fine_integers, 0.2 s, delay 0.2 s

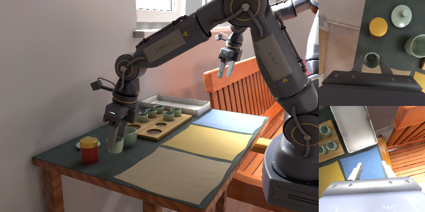R 437 -308 183, 25 -6 -97, -25 -97 -1, 58. L 533 372 82, 24 4 -97, 14 -99 0, 45. Base. Camera 31 1024 411, 47 -84 -27, -87 -49 0
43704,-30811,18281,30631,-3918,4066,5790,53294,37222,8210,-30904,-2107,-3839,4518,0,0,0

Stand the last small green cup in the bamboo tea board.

43723,-30813,18275,30639,-3921,4067,5790,54024,29585,9859,-31033,-1248,-3815,4086,-2,2,0
